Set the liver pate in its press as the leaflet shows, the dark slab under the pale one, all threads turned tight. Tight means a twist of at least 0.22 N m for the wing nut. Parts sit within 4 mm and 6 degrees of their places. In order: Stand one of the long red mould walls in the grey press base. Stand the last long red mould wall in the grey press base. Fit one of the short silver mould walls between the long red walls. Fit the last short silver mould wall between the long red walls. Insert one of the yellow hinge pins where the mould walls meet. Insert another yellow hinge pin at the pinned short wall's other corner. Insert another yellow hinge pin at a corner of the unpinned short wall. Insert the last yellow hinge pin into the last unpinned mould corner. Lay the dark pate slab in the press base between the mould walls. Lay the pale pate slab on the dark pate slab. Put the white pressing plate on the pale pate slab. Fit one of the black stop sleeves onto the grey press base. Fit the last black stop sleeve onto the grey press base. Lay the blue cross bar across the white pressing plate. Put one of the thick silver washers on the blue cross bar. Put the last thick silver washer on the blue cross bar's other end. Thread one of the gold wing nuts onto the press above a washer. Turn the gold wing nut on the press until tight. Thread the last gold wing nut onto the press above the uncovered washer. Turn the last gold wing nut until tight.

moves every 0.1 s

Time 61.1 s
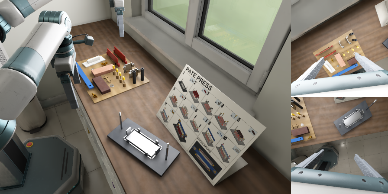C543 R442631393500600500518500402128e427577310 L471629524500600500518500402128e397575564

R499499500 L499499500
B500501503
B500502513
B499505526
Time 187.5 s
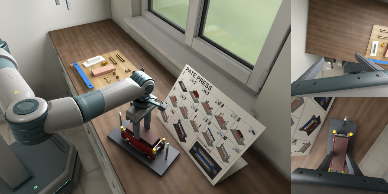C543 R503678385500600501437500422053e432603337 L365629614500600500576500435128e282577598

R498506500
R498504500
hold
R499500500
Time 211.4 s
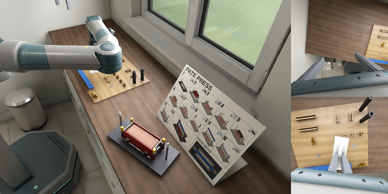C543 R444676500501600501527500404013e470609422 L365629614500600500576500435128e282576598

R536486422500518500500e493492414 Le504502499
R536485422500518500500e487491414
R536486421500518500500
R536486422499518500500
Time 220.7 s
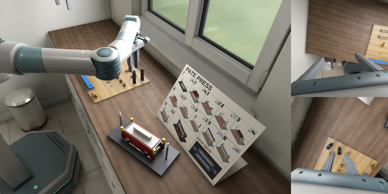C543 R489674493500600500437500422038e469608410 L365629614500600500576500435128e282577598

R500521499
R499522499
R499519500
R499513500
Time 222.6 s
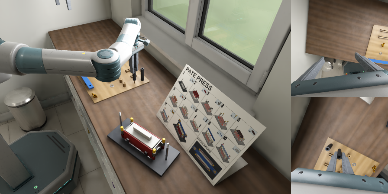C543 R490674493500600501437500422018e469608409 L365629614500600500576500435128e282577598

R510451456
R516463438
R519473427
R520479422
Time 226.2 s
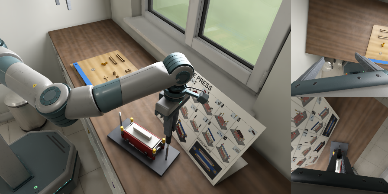C543 R528649364500600500437500422018e446603352 L365629614500600500576500435128e282577598

R500505500
R499506500
R499506500
R499506500
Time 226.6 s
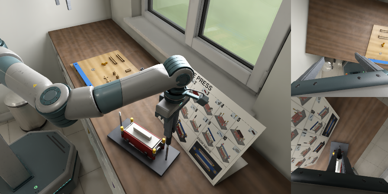C543 R528651364500600500437500422018e446603351 L365629614500600500576500435128e282577598

R499506500
R498507500
R498507500
R499507500
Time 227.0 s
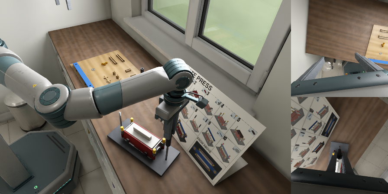C543 R528653364500600500437500422018e446603351 L365629614500600500576500435128e282577598

R499506500
R499506500
R498506500
R498507500
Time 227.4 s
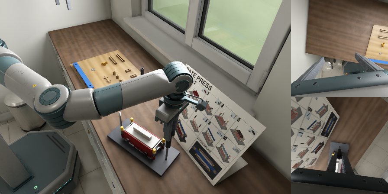C543 R528656364500600500437500422018e446604350 L365629614500600500576500435128e282577598

R499507500
R499505500
hold
hold
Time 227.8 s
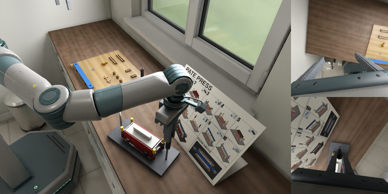C543 R528658364500600500437500422018e445604350 L365629614500600500576500435128e282577598

hold
hold
R499505500
R499512500
R499523500
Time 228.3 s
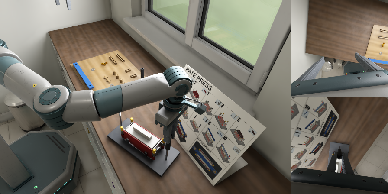C543 R528660364500600500437500422018e445604350 L365629614500600500576500435128e282577598

R499530500
R499534500
R499534500
R499532500
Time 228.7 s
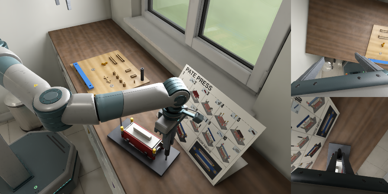C543 R528671364500600500437500422018e444604349 L365629614500600500576500435128e282577598

R499528500
R499524500
R499519500
R499513500
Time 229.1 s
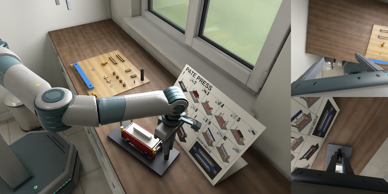C543 R528679364500600500437500422018e445605349 L365629614500600500576500435128e282577598

R499508500
hold
R499501501500500500517
hold
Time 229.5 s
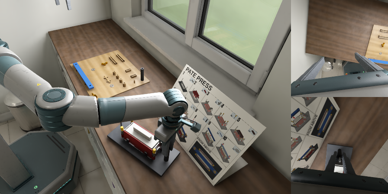C543 R528680364500600500437500422035e445605349 L365629614500600500576500435128e282577598

hold
hold
hold
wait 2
R499491500
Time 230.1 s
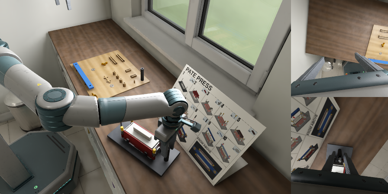C543 R528681364500600500437500422035e445605349 L365629614500600500576500435128e282577598

R499481500
R499462500
R498445501
R497434508
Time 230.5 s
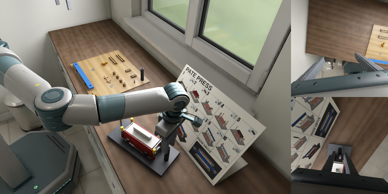C543 R529672365500600500437500422035e445604349 L365629614500600500576500435128e282577598

R494434520500500500503
R491452541
R488472559
R486490573
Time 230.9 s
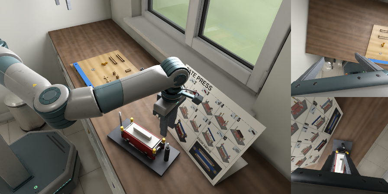C543 R527656374500600500437500422038e446603351 L365629614500600500576500435128e282577598

R484498579
R483501581
R483502581
R483502581
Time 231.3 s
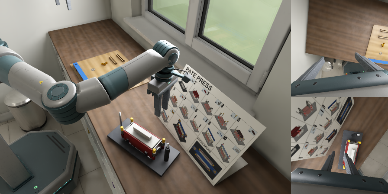C543 R522656398500600500437500422038e450604356 L365629614500600500576500435128e282577598

R484502581
R484502581
R484503582e524502539 Le504501500
R483503582
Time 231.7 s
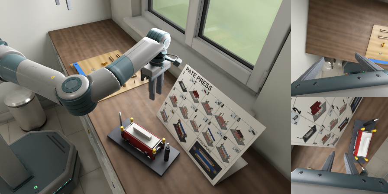C543 R517657423500600500437500422038e456605366 L365629614500600500576500435128e282577598

R483502582
R483502581
R484502581
R484502581
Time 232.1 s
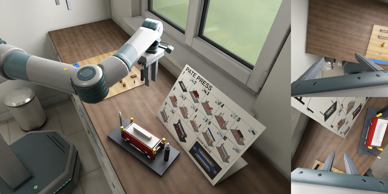C543 R512658448500600500437500422038e463606380 L365629614500600500576500435128e282577598

R484502581
R484502581
R483502581500500499500e515501566
R484502580e512499568
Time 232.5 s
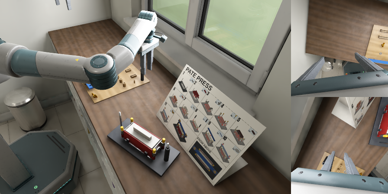C543 R507659473499600500437499422038e468607399 L365629614500600500576500435128e282577598

R484503578
R486510569
R488517556
R492525537
